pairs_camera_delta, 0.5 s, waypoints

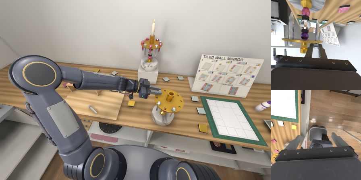R 499 205 234, 0 66 75, 7 75 -66, 110. L 137 6 570, 95 18 26, -3 -76 65, 19. Base. Head 8 49. Camera 1504, 0 -66 -75

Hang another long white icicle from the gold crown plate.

R: position x=+0 y=+0 z=+0 rotation rx=+0.0 ry=+0.0 rz=+0.0 | L: position x=+0 y=+3 z=+4 rotation rx=+0.0 ry=-0.1 rz=+0.0 grip=+10 | base forward=+0 left=+0 turn_left=+0.0
